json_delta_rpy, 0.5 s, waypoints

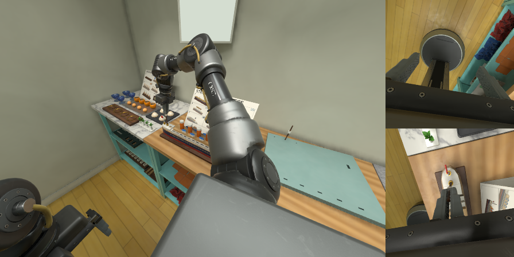R 558 -631 179, 16 -2 -99, -15 -99 0, 5. L 317 -20 189, 0 0 -100, 0 -100 0, 110. Base. Head -63 35. Camera 90 -79 552, 37 -73 -58, -89 -45 0

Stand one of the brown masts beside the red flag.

{"right": {"position": {"x": 0.2, "y": -0.3, "z": -3.2}, "rotation": {"roll": 0.0, "pitch": 0.0, "yaw": 0.5}, "grip": 0.25}, "left": {"position": {"x": -0.1, "y": 0.0, "z": 0.0}}, "base": {"forward": -0.1, "left": 0.0, "turn_left": 0.0}}
